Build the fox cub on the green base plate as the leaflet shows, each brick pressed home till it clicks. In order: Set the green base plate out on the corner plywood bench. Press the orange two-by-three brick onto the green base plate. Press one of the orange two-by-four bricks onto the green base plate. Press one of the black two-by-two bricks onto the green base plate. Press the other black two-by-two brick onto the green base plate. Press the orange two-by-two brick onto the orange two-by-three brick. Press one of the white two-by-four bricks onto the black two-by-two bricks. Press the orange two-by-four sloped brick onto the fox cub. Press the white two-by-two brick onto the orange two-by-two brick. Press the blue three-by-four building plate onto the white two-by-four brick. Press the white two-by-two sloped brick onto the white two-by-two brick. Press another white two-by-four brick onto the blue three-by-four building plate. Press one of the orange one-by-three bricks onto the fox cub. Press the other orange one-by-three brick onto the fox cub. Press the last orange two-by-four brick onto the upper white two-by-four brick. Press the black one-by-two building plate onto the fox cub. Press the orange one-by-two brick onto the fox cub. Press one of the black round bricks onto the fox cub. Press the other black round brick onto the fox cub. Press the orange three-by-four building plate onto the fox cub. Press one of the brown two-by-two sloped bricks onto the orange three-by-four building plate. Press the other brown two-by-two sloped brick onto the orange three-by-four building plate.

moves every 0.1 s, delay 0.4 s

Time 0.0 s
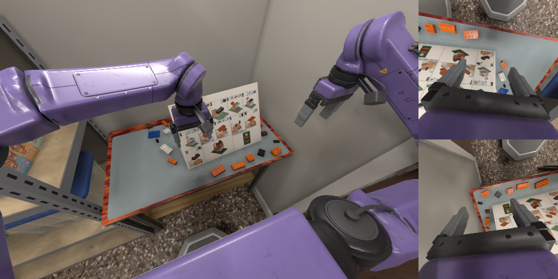C551 R583579335500600500406500465094e627565277 L487593325500600500406500465094e423530271

hold
R500500498
R503501493499502501500
R506503483497506502500
R509505471495511503500e506491463
R510507460493515505500e505488451
R509509454493518508500e502487440
R506511453493520511500e498489434
R503512456495520512500e494493433
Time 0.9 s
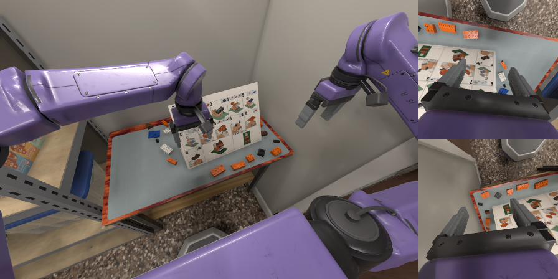C551 R585580331498600497404497471094e628564271 L488593325500600500406500465094e423530271

R500511463496519512500e491495439
R497509472498515511500e490498451
R497506482499511508500e491498467
R498503491e495500482
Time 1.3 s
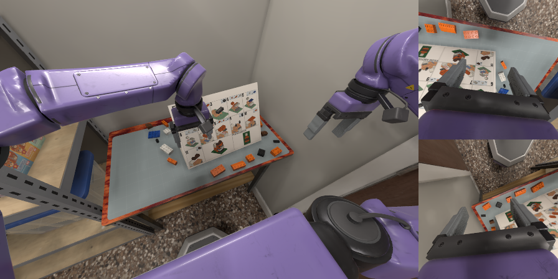C551 R587583318489599492401488490094e628560250 L488593325500600500406500465094e423530271

R499501497e498500494
Re500500498
hold
hold
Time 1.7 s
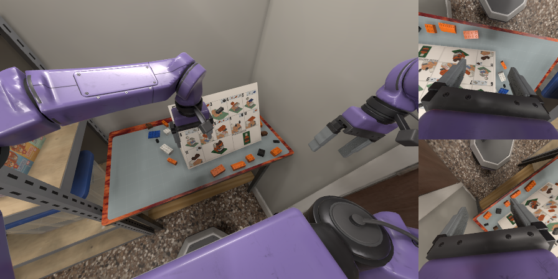C551 R587586308475597493403476507094e625560237 L488593325500600500406500465094e423530271

hold
L499498499
L493490498501498501500
L482472495503495504500
L467448488505490507500e486475472
L455425477508485510500e481466457
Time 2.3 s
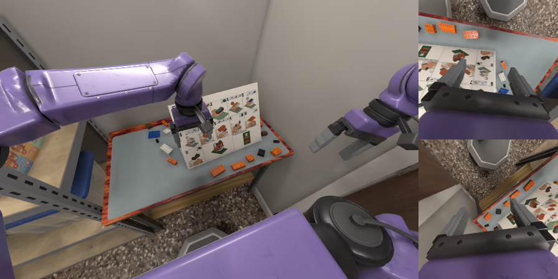C551 R587586308475597493403476508094e625560237 L487593325500600500406500465094e423530271

L448409463510481510500e477462444
L448402449511479510500e477462433
L453405439512478508500e479467428
L461417435511479506500e482475431
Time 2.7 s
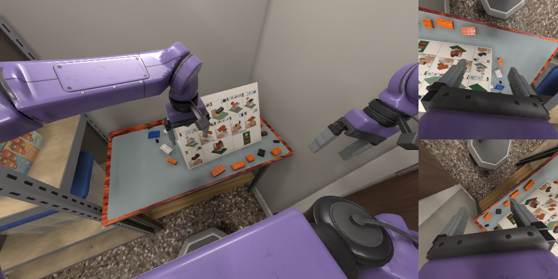C551 R587586308475597493403476508094e625560236 L479579322493600505410496457094e419523263

L471435439510482504500e486483440
L480456452507486502500e490490455
L489476470e495495473
L495489486501496501500
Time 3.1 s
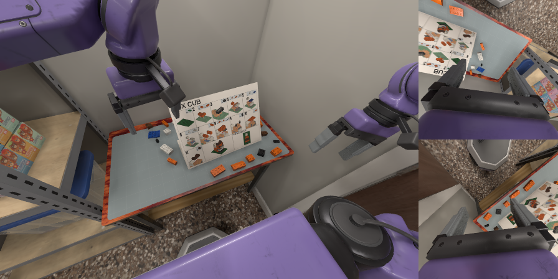C551 R587586308475597493403476508094e625560237 L463548304482597515423496436094e412512241

L499497496
hold
hold
hold
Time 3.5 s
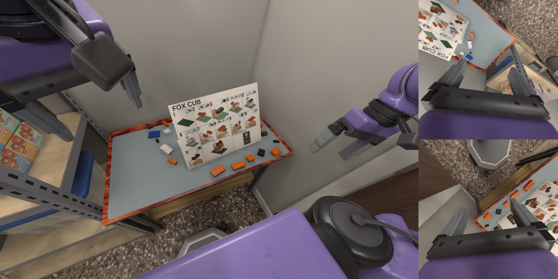C551 R587586308475597493403476508094e625560237 L458536291478596519432499427094e409510229

hold
R500497500 L500496500
R500491500e500490499 L500491500e499492500
R500483500e500482499 L500483500e499483500
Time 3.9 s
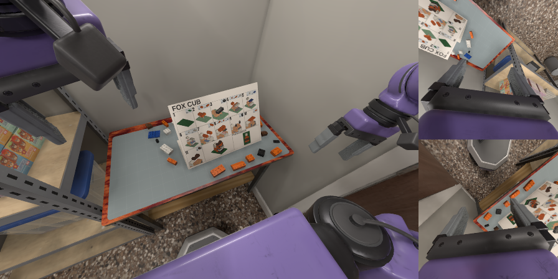C551 R587586308475597493403476508094e625560237 L458536291478596519432499427094e409509229

R500475500e500474499 L500475500e499475500
R500469499e500470500 L499469500e501472499
R500466500e499469500 L499466500e503471499
R500468500e500470500 L500468500e502472499
R500471500e500472500 L500471500e501473499
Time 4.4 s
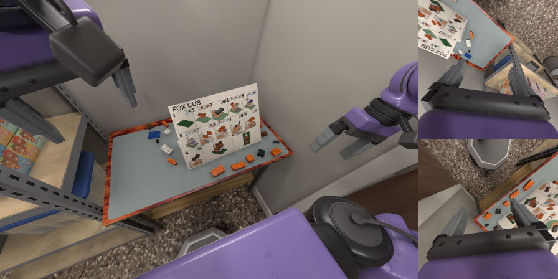C551 R587585308475597493403476508094e625559237 L458536291478596519432499427094e409509229

R500475500e500475500 L500475500e499474500
R500475500e500475500 L500475500e499474500
R500474500e500474500 L500475500e499474500
R500474500e500474500 L500474500e499474500
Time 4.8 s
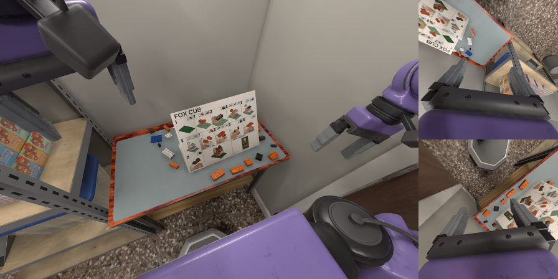C551 R587584308475597493403476508094e625557237 L458534291478596519432499427094e410508228

R500474500e500474500 L500474500e499474500
R500474500e500474500 L500474500e499474500
R499473500e500473500 L500473500e500473499
R499473500e500473500 L500473500e499473499
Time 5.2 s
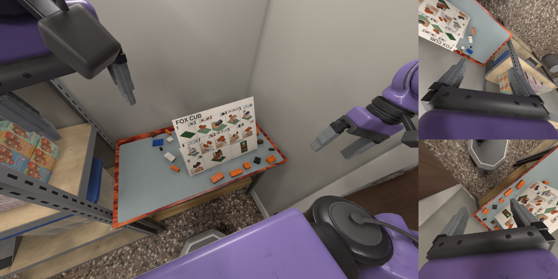C551 R587584308475597493403476508094e625557237 L458534291478596519432499427094e410508228

R499475500e500474500 L500475500e498473500
R500479500e501477499 L500479500e496475502
R500486500e501484499 L500486500e496482501
hold
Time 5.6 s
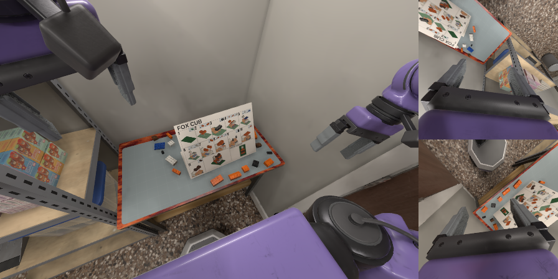C551 R587584308475597493403476508094e625558237 L458534291478596519432499427094e410509228

hold
hold
hold
B508500500
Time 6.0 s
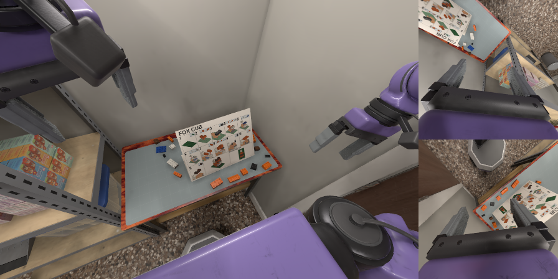C551 R587586308475597493403476508094e625560237 L458536291477596519432499427094e409509229

B523500500
R499500502 B538500500
B545500501
B541500501
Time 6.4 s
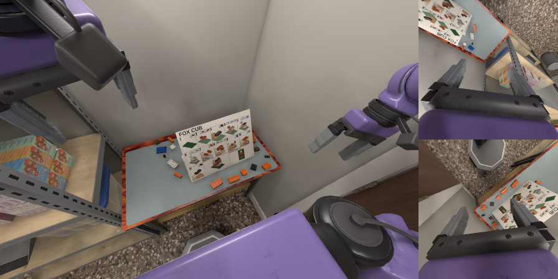C551 R587586309475597493403476508094e625560237 L458536291477595519432499427094e409510229

B528500501
L502498493501500500500 B511500502
B501500511
B499500527
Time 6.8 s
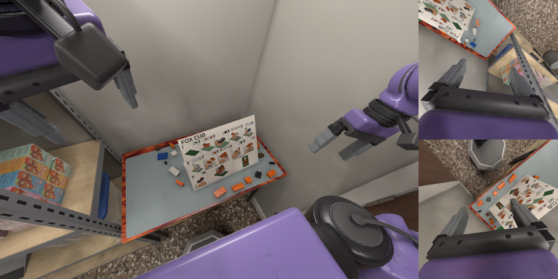C551 R587586308475597492403476508094e626560235 L458537291478596519432498427094e410509227

L500499496 B501500544
R496501507 L495502507 B503500557
B504500567
L497501503 B504500573
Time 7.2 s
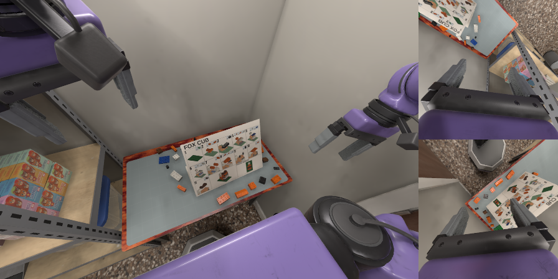C551 R587586309475597493403475508094e624560239 L458536291477595520432499427094e408510231

B504500575
R500498495 B504500573
B503500567
B503500558
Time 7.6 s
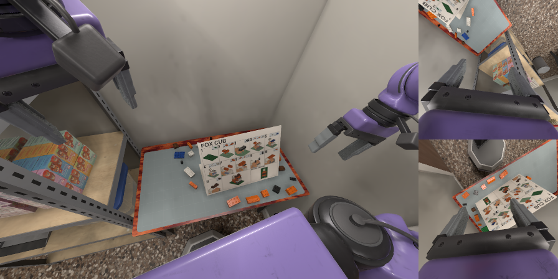C551 R587586308475597492403476508094e626560235 L458537291478596519432499427094e409509227

B502500545
R501500500 B502500530
B501500514
R502499496 L502499498
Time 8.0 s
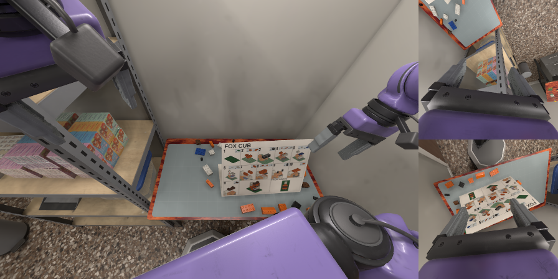C551 R587586309475597493403476508094e626560237 L458536291478596519432499427094e409510229

hold
hold
L500500501
hold
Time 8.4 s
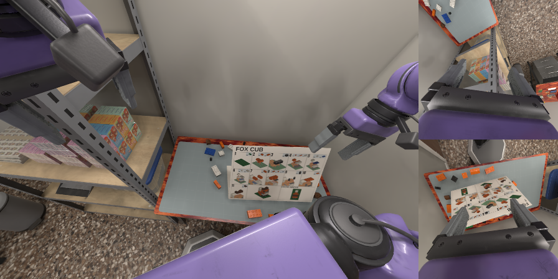C551 R587586308475597493403476508094e625560237 L458536291478596519432499427094e409510229

hold
hold
hold
hold
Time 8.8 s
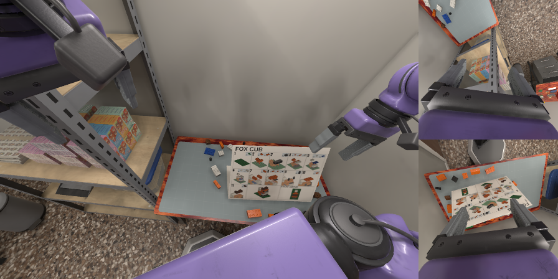C551 R587586308475597493403476508094e625560236 L458536291478596519432499427094e409510229

hold
hold
hold
hold
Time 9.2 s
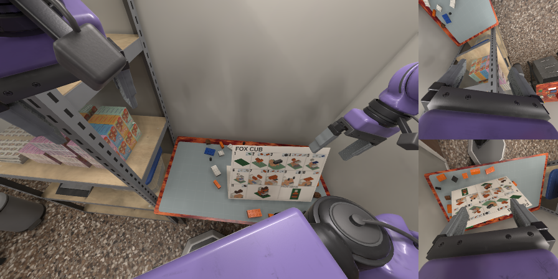C551 R587586308475597493403476508094e625560236 L458536291478596519432499427094e409510229

R500501501500499501500
R499503504501497503500
R497506509501495506500
R495509513502492509500
R494512518503489512500
R491515522504486514500
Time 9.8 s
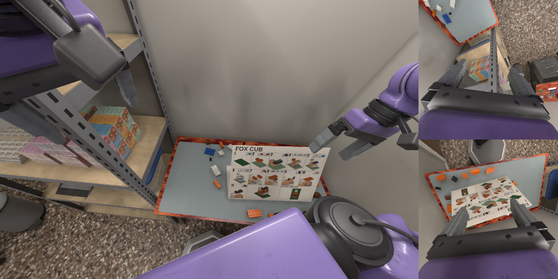C551 R587586309474596493404474506094e625560237 L458536291478596519432499427094e409510229

R488518526505484516500e508527528
R484521530506482517500e508529532
R480523533507480517500e506529538 Le500500500
R475525536508477516500e503525543
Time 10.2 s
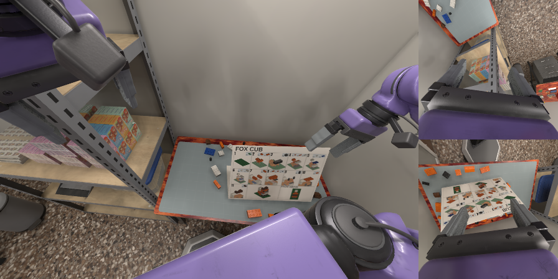C551 R584590315461592491408461493094e628566242 L458536291478596519432499427094e409510229

R471527538509476514500e500523548
R468528540510474512500e498517550
R467529540511474510500e494513553
R467530540512473507500e492504552
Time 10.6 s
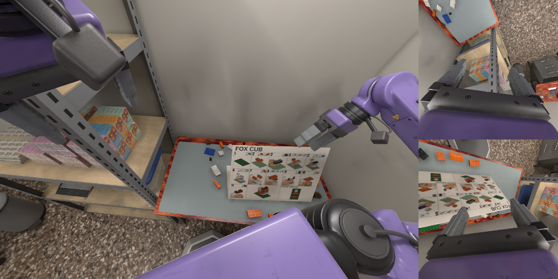C551 R577598326447583486423445468094e630575254 L458536291478596519432499427094e409510229

R470530539513474504500e488499552
R475529539514474500500e487490548
R482528538515475496500e486482545
R492525538516476493500
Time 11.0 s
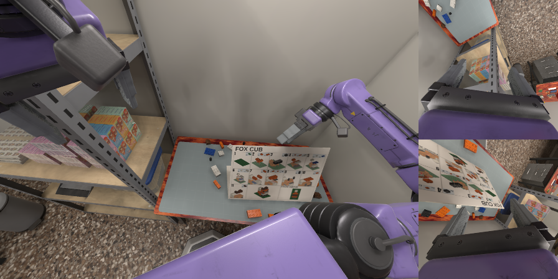C551 R566608339442579478444443441094e628580272 L458536291478596519432499427094e409510229

R502522538516478490500e484473534 Le500500501
R514518538516479488500e484469528
R526512538516481486500e486465520
R537506537516483484500e487463514
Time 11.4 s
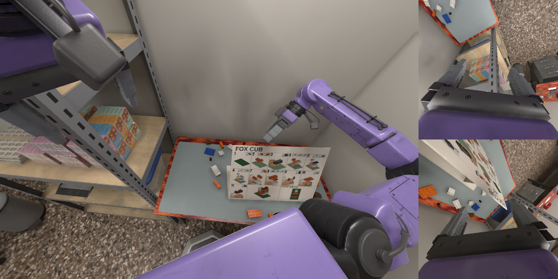C551 R561616350451584476460454421094e623575288 L458536291478596519432499427094e409510229

R544500534515486483500e488464509
R548493531514488483500e490467504
R550489527512490484500e491469501
R549485523510491485500e492472498
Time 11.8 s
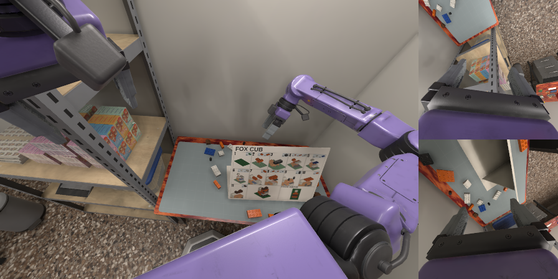C551 R569622364471594483477476406094e618564296 L458536291478596519432499427094e409510229

R545484518508493487500e493475497
R539485514507495489500e495480496
R530487509505497491500e496485496
R520491506503498494500e497490497
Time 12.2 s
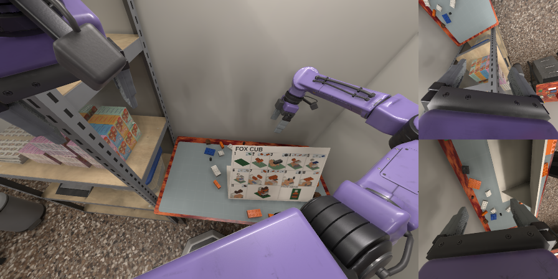C551 R583619373487599493485491402094e615553297 L458536291478596519432499427094e409510229

R510495503
R504498501501499498500
hold
hold
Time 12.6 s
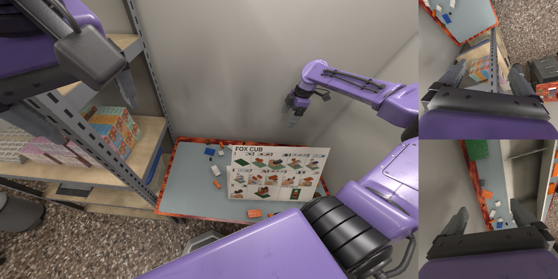C551 R594614377499600499489499401094e613548296 L458536291478596519432499427094e409510229

hold
R517498499
R535498498
R554508497
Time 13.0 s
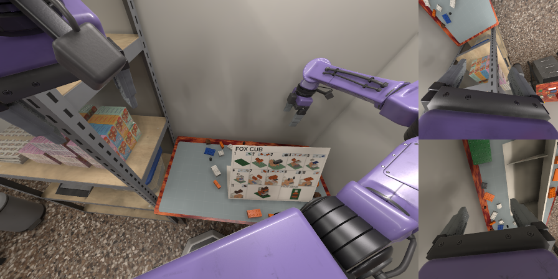C551 R596614377500600500490500400094e613547296 L458536291478596519432499427094e409510229

R562524496e515528492
R558545497e514536495
R549562497
R536574498
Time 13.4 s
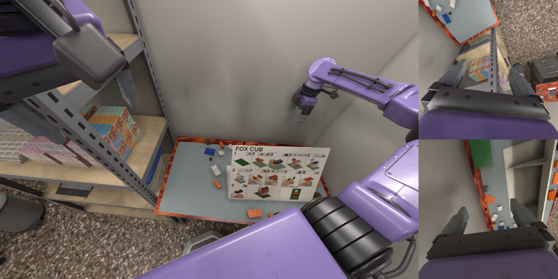C551 R607615377500600500490500400094e616549294 L458536291478596519432499427094e409510229

R526579498
R518581499500501500500
R513583499
R509581500
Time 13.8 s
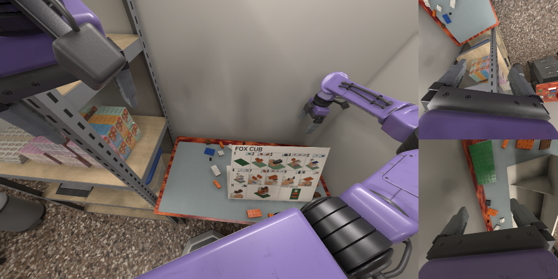C551 R623635376499600500490500400094e619561293 L458536291478596519432499427094e409510229

R505577501
R502567501
R499556500
R498536500
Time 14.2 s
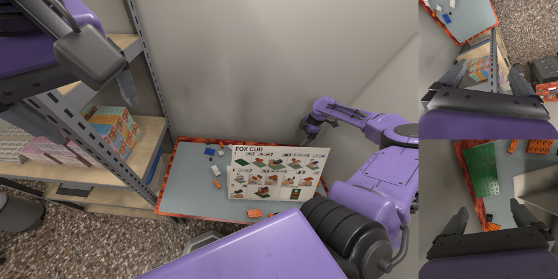C551 R627658375499600499489499401094e614566302 L458536291478596519432499427094e409510229

R498519500
hold
hold
hold
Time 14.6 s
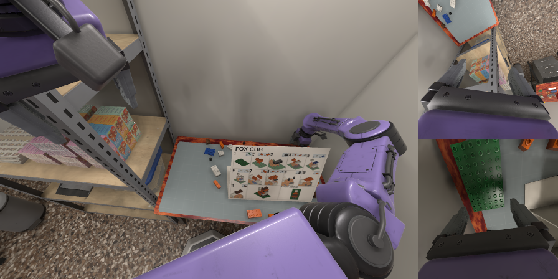C551 R628679375500600499490499401094e607574310 L458536291478596519432499427094e409510229

hold
R500505502
R500510503
R499515503
R499516501
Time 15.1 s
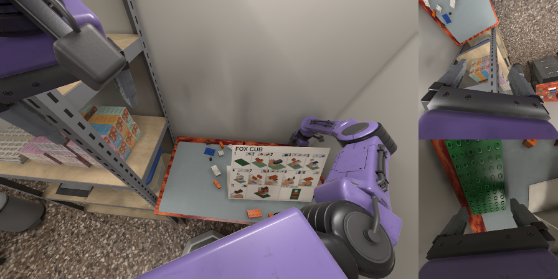C551 R628680375499600500489500401094e607575311 L458536291478596519432499427094e409510229

R499514500
R500510500
R500506500
hold
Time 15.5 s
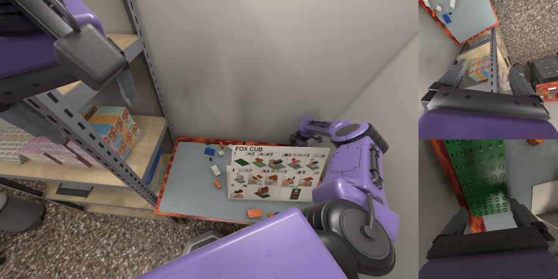C551 R628684376499600500490499401094e604579313 L458536291478596519432499427094e409510229

R500501500
hold
R500500500500500500460
R500500500500500500460
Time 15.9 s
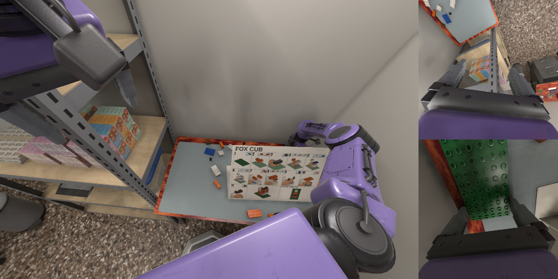C551 R628686376499600500490500401094e603581314 L458536291478596519432499427094e409510229

R500500500500500500460
R500500500500500500490
R500500500500500500490
R500500500500500500490
hold
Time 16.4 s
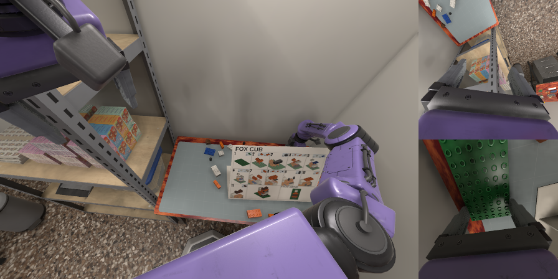C551 R628687376499600500490500401089e603582314 L458536291478596519432499427094e409510229

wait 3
R499482500500501500500
R499463499500503500500
R496442499500505500500e525459477
R493430496500507500500e530460468
R488423495499509500500e535475456
R483421494499510500500e535494452
R479421493499511500500
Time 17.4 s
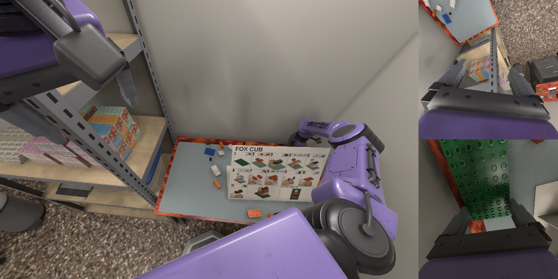C551 R627677376500600500487500401089e607574310 L458536291478596519432499427094e409510229

R474422492499512500500
R468424490500513500500
R463426489500514499500e508520484
R457429486499515499500
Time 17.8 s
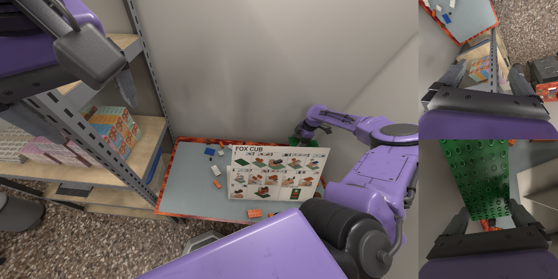C551 R623651375499600500476500403089e619569296 L458536291478596519432499427094e409510229

R452433484499515499500
R446439482499515500500
R441445481499516500500
R437451480499516500500
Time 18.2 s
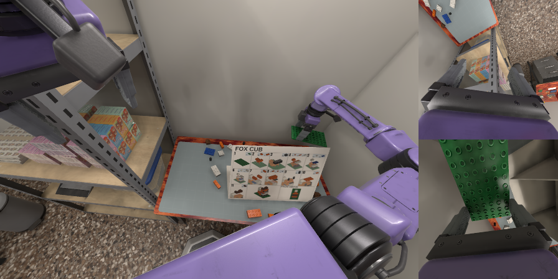C551 R611627371499600501461501408089e623578288 L458537291478596519432499427094e409510229

R432457478499517500500e495475511
R428463477499517500500e491470513
R425470476499517501500
R422477476499517501500
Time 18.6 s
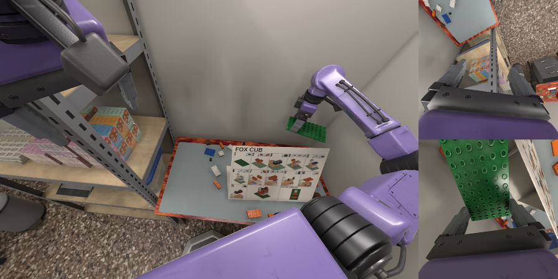C551 R592609365500600501445501417089e623573289 L458537291478596519432499427094e408510229

R421485475499518501500
R420493475499518501500
R420500475499518501500
R420507475500518501500e463459523
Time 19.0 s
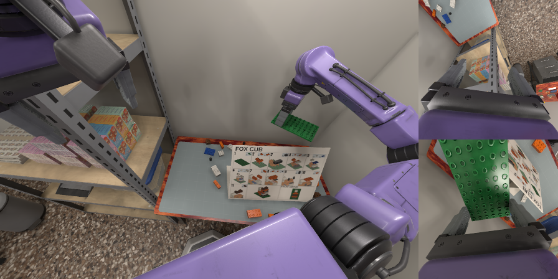C551 R571597359500600501431501427089e619561294 L458536291478596519432499427094e409510229

R420514475500518501500e458463525
R422522475500517501500e452466525
R424529476499517501500
R427537477499516501500
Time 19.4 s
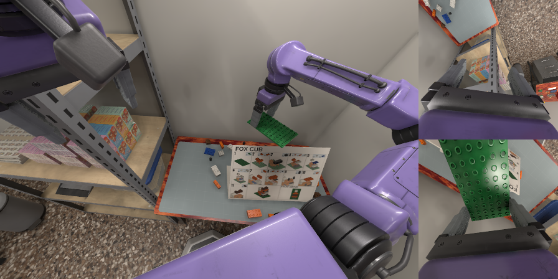C551 R542595350501600500416501446089e609546300 L458536291478596519432499427094e409510229

R430543478499516501500
R435550479500516501500e438492527
R439556481500516501500e438501527
R445562482500515501500e438510526
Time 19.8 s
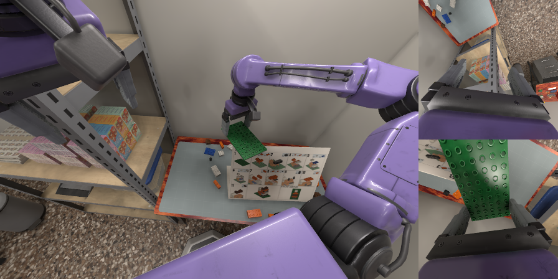C551 R517603342501600500407501463089e592534308 L458536291478596519432499427094e409510229

R450566484500515502500e438516523
R456571485500514502500e440523520
R462574487500513501500e442529518
R468578489500512501500e445536516
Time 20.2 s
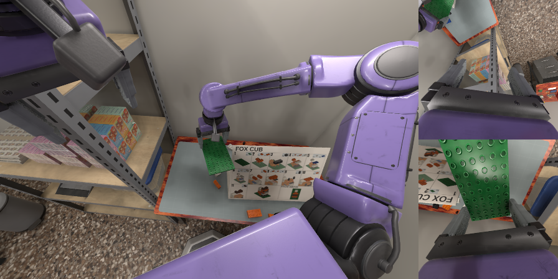C551 R497621336501600500402502481089e571533317 L458536291478596519432499427094e409510229

R474580491500511501500e449540513
R480581492500511501500e455546511
R486579494500510501500
R491572495500508501500
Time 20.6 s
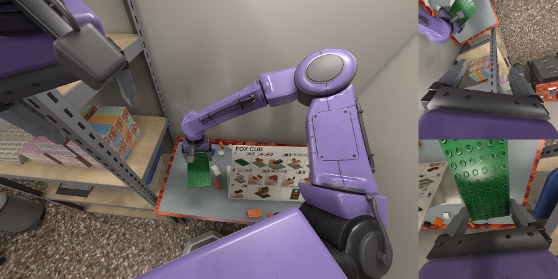C551 R485642332501600500400501495089e551541323 L458536291478596519432499427094e409510229

R495563496500506501500
R498551497e483535501
R499539498e490530501
R499525499
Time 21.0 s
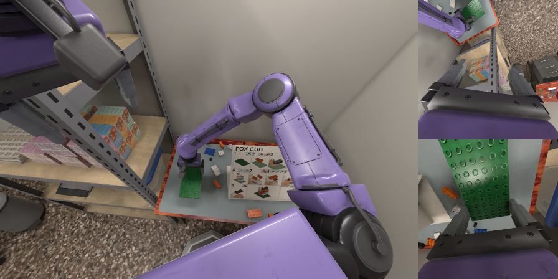C551 R478671330501600500400501509089e537556326 L458536291478596519432499427094e409510229

R500513499
R500505499
hold
hold
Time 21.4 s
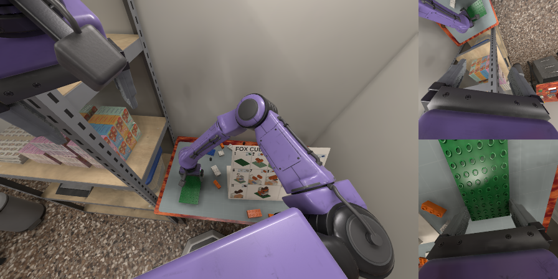C551 R478686329500600500401500512089e532567326 L458536291478596519432499427094e409510229

R500501499500500500510
hold
hold
hold
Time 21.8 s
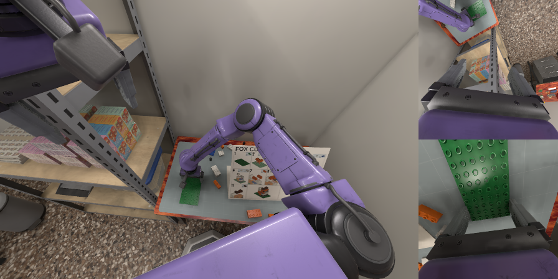C551 R478687329500600501401500512089e532567326 L458536291478596519432499427094e409510229

hold
hold
hold
R500485500
